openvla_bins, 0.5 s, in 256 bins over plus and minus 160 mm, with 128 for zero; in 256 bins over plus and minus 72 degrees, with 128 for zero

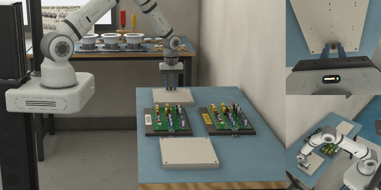R 137 -37 2313, 1 96 29, -100 2 -2, 27. Base. Camera 680, -1 -96 -29

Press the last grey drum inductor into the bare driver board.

128 128 128 128 128 128 0 128 128 128
